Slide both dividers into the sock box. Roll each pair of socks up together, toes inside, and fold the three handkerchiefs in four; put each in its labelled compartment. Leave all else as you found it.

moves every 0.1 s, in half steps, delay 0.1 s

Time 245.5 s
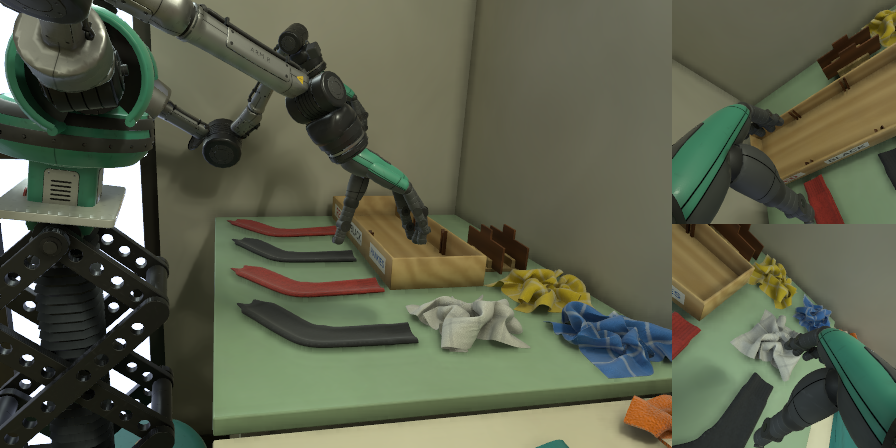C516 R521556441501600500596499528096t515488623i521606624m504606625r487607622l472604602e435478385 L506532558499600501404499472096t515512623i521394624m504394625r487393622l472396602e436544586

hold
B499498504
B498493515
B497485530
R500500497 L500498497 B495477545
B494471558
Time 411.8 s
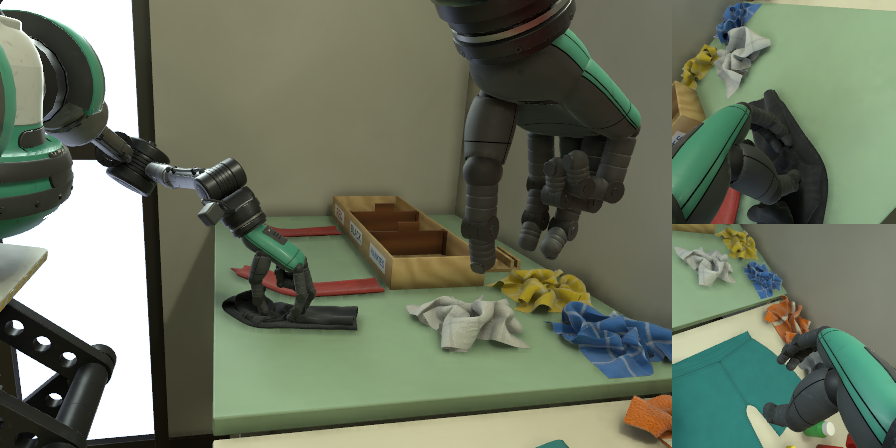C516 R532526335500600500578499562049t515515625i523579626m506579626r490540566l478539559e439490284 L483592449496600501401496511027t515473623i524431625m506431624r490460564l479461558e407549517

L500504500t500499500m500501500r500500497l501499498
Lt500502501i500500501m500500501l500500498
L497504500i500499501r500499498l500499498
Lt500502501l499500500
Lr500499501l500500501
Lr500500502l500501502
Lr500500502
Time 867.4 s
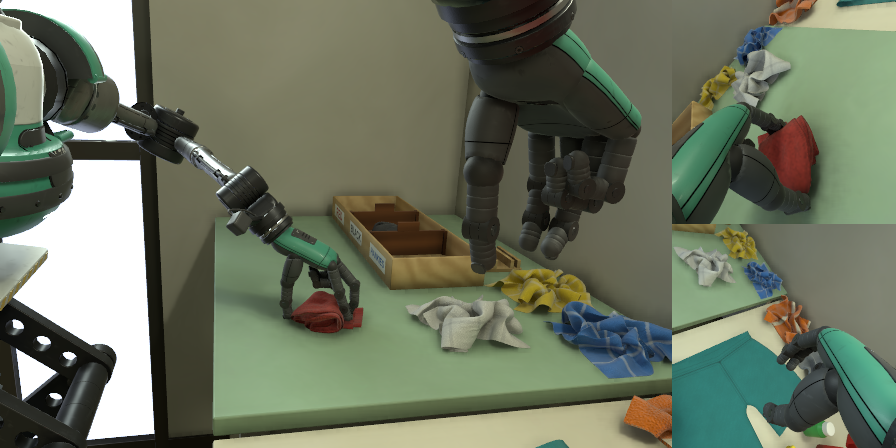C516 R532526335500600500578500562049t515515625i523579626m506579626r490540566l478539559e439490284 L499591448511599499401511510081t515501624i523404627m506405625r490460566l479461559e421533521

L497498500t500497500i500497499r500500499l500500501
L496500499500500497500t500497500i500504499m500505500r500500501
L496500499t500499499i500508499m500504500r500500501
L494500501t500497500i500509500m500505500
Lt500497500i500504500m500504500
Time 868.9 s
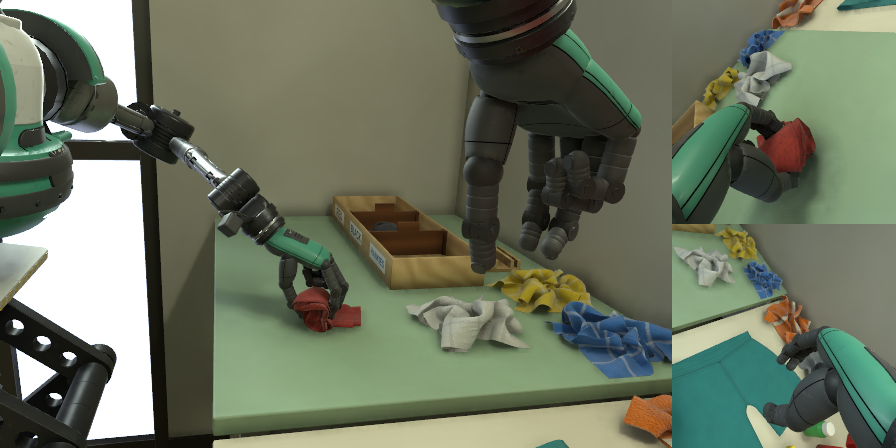C516 R532526335500600500578500562049t515515625i523579626m506579626r490540566l478539559e439490284 L497591448514599498401514510027t516469622i523426625m506429624r490460563l479461557e419533521

Li500501500r500500497l500500498
Lt500502501i500501500m500501500r500499498l500499498
Lt500502501r500498500l500499499
Lr500499501l500500501
hold
L501500498t500501500r500500502l500500502
L503500500m500499500l500501502
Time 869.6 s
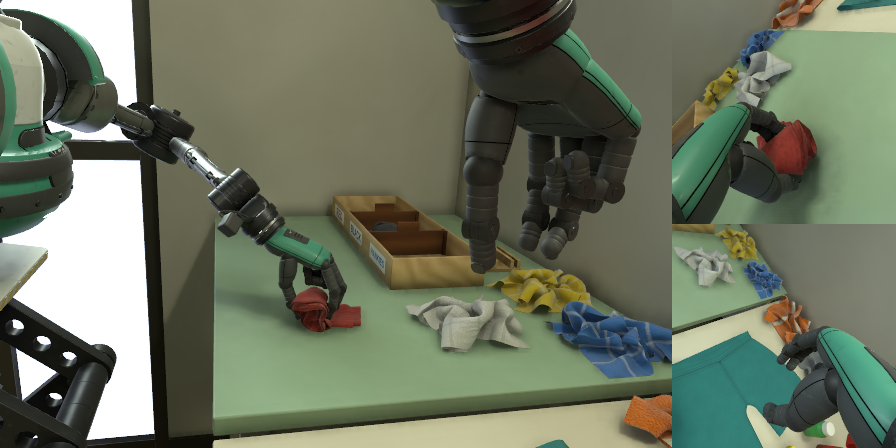C516 R532526335500600500578500562049t515515625i523579626m506579626r490540566l478539559e439490284 L497591448514599498401514510030t515475624i523428625m506431625r491459560l479460555e419533521

L506500499t500503500i500499500m500497500r499500503l501502503
L507498500t500501500m500499500r500501505l500501504
L507498500501500498500t500499500r500501504
L506500499t500494499i500502500m500503500r500500501l500499501
L506500499t501485497i500506499m500506498r500500497l501499498
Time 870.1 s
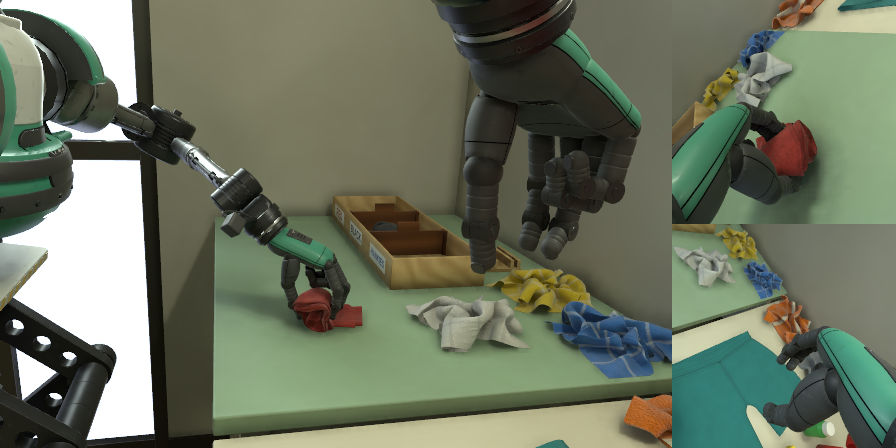C516 R532526335500600500578500562049t515515625i523579626m506579626r490540566l478539559e439490284 L499591448514599499402514510033t515477624i523428625m506430625r490460566l478461559e420533521

L506500499498500499500t502477493i499511498m500510497
L506498499t503476492i499512497m500512496r500500497l501500497
L506500499i499510498m500510497r500500497
L506500499t501486495i499509498r500500497l500500498
L506500499t502485494i499509498m499509497r500500497l500500498
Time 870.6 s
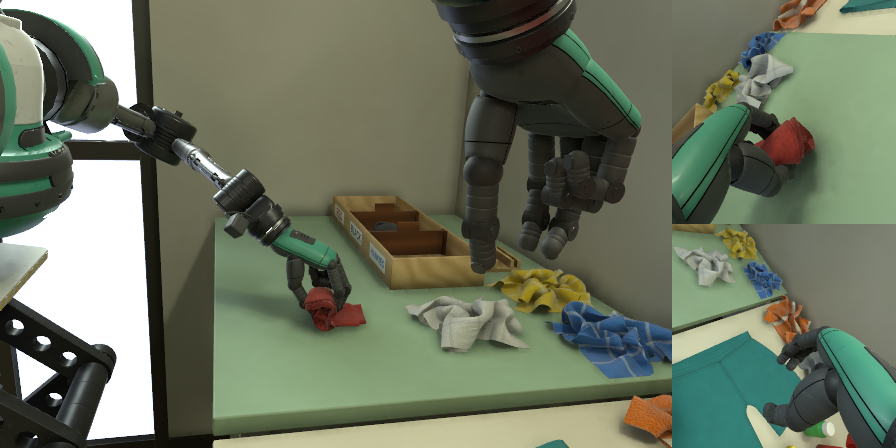C516 R532526335500600500578500562049t515515625i523579626m506579626r490540566l478539559e439490284 L500591448515599498402515510008t516460621i523436624m506438623r490460562l479461556e420533521

L506500499t502483493i499510497m499510497r500500497l500500498
L506500499i499511497m499511497l500499498
L506500499t502482493m500511496r500499498l500499498
L506500499501498498500i499511497l500499498
L507500500t502480492i499511497m500511496
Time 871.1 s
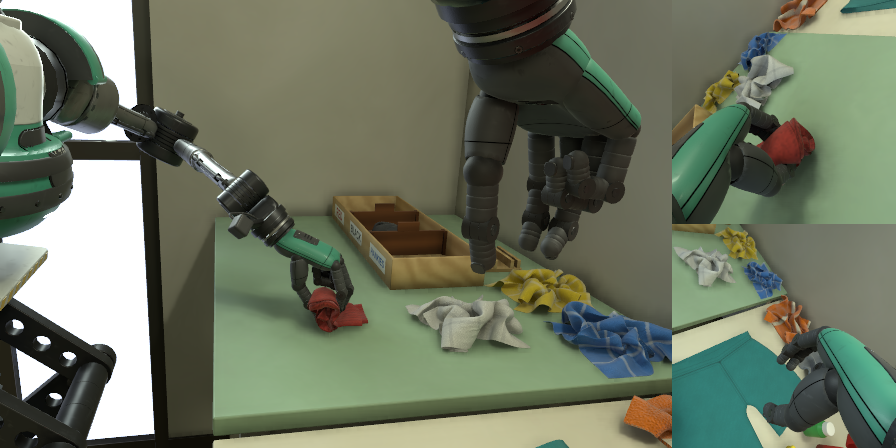C516 R532526335500600500578500562049t515515625i523579626m506579626r490540566l478539559e439490284 L502591447515599498402515510007t516461622i523437624m506439624r491460558l479460553e421534520

L506500499i499512496m499512495r499499499l500499499
Ll500499499
L503500500t502479491i498512496m499513495r499499499
Lr500499499
hold
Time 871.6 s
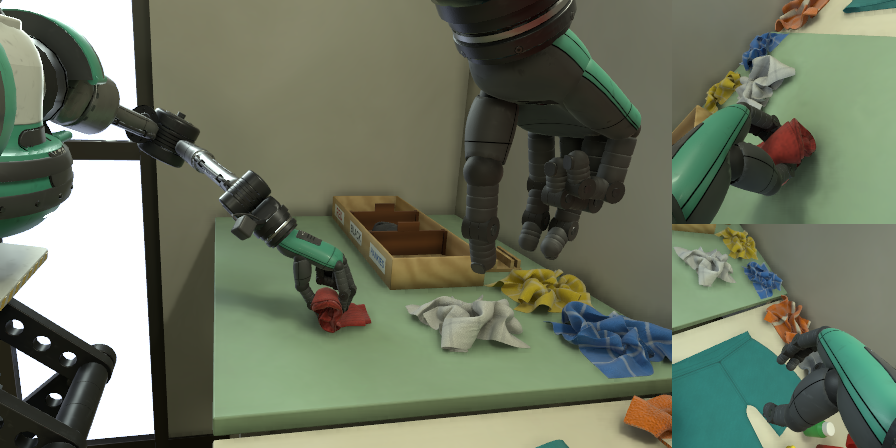C516 R532526335500600500578500562049t515515625i523579626m506579626r490540566l478539559e439490284 L503591447516599499402516509007t516461622i524438625m506440624r490458556l478458551e422534519

Li498512496r500499499
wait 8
L500498500499500502500
L504490501500500513500
L509482502502500524500
L511476498503502530500i499513496
L511476498503502532500e543472485
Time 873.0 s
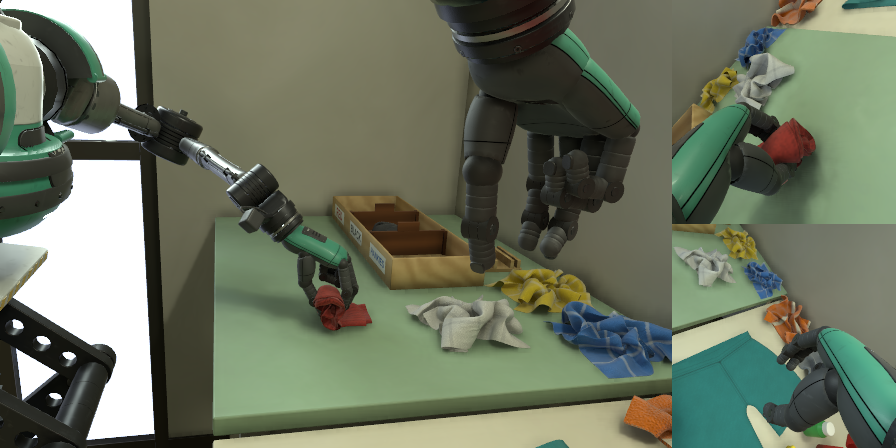C516 R532525335500600500578500562049t515515625i523579626m506579626r490540566l478539559e439490284 L503590448508600499401508509007t516461622i523438625m506440625r490457556l478458551e425533519

L513480500504502535500t502478490
L516486499504500535500t502477490m500512494
L516490499503500537500
L516490499504500538500
L517490500505500536500m499512495
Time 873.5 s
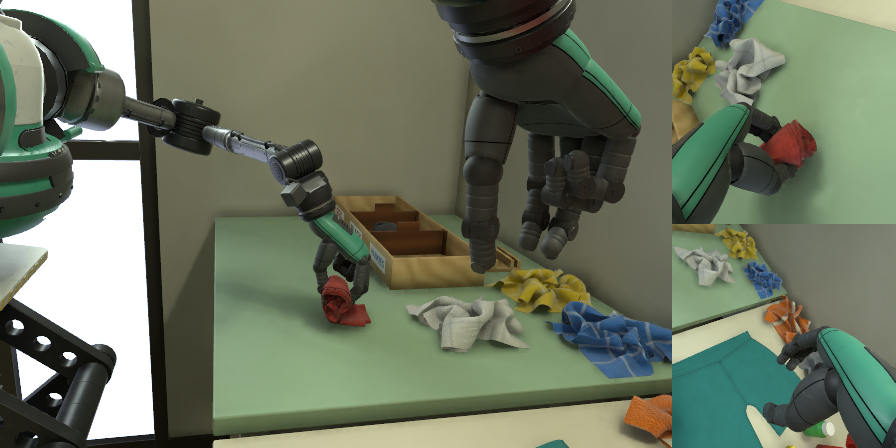C516 R532526335500600500578500562049t515515625i523579626m506579626r490540566l478539559e439490284 L505586447478598502403478510007t516462623i523439625m506441624r490457556l478458551e436528513

L517490497504500535500
L516494499505500534500
L516498499503500532500t502475489i498512496
L516500499503500530500
L516502499503500530500
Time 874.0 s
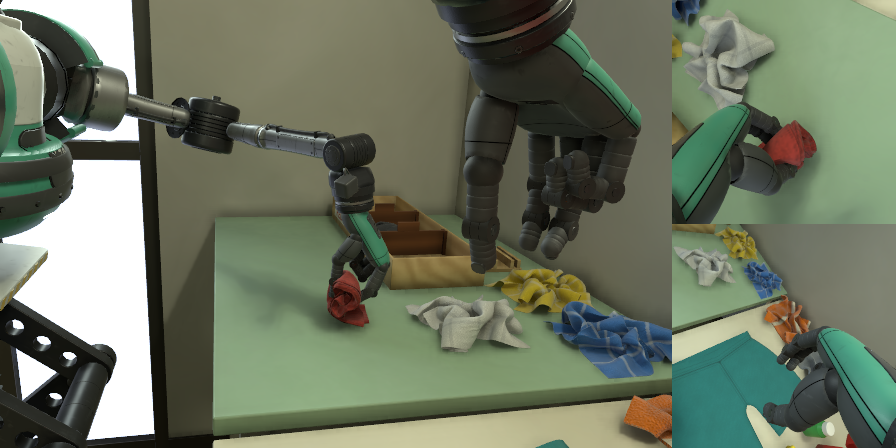C516 R532526335500600500578500562049t515515625i523579626m506579626r490540566l478539559e439490284 L508584447450586505414450509007t516463623i523440625m505442624r490457556l478458551e447526502

L516502499504500528500m500512495
L516502499504500528500
L517502500505500526500
L517506500504500525500
L516508499503500522500
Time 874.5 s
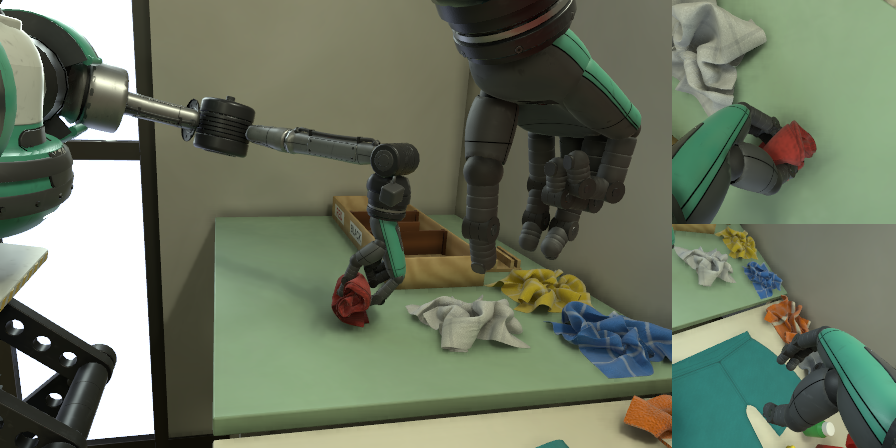C516 R532526335500600500578500562049t515515625i523579626m506579626r490540566l478539559e439490284 L512584447430571507429429507006t516463623i523441624m506443624r490457556l478458551e456525489

L514506501503500520500
L512504501
L507504500
L506506499500500497500
L506506499t502473489
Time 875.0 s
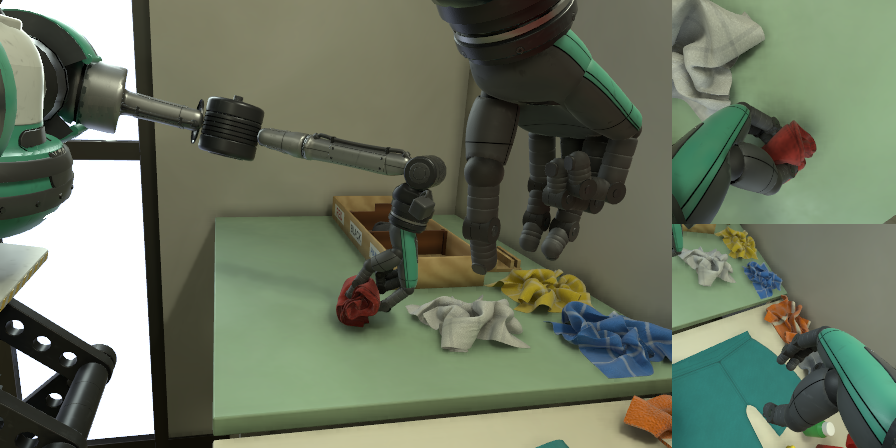C516 R533526334500600500578500562049t515515625i523579626m506579626r490540566l478539559e439490284 L514585447421561508440421506006t516463624i523441624m506443624r490457556l478458551e461524476

hold
Li498512496
Lm499512495
Lt503473488
Li499513495
Lm500512494
